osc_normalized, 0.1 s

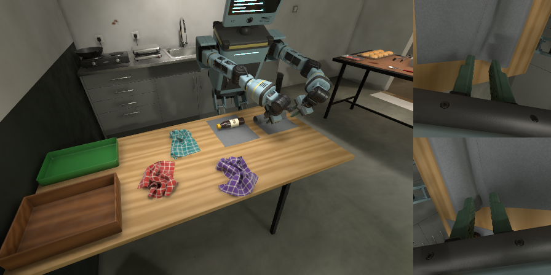R 525 -7 58, -58 9 -81, 81 6 -58, 22. L 517 164 64, -57 -20 -80, -80 -7 59, 22. Base. Camera 1417 -605 681, -79 19 -59, 27 96 -4

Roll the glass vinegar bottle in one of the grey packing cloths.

[0.005, -0.008, 0.000, -0.001, -0.008, 0.001, 0.46, -0.007, -0.006, 0.007, -0.008, -0.014, -0.021, -0.09, 0.000, 0.000, 0.000]
